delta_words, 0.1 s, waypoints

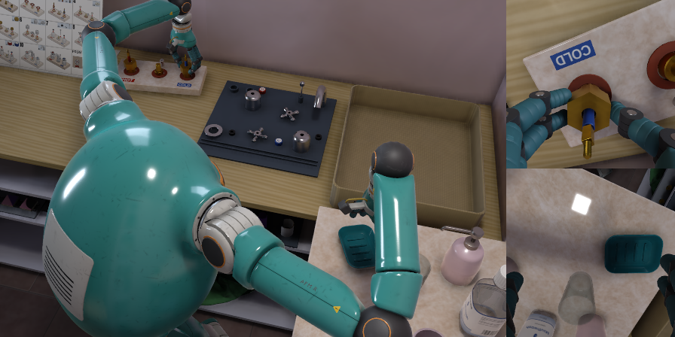R 256 933 677, -1 100 0, -19 0 98, 126, tips 0 -75 146, 12 74 147, -12 74 147. L -213 1115 1520, 1 100 -1, -85 1 52, 32, tips 0 23 145, 12 -26 146, -12 -26 147. Base. Camera 1187, 1 73 68, 100 -1 0

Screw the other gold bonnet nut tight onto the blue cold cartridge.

R right 0t500500500i500500500m500500500 L up 1 away 1 cw 52 close 14t500485494i500514496m500513496 B500500501
